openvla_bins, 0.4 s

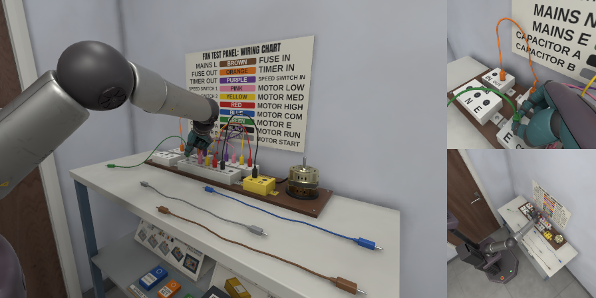R -132 9 842, -50 77 39, 30 -26 92, 0, tips 16 37 124, 16 59 125, 7 45 62, -10 42 56, -22 41 51. Base. Camera 302, 0 -97 -25

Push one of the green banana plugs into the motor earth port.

128 128 128 128 128 128 0 128 127 129 128 128 128 128 128 128 127 129 127 128 128 128 128 128 128
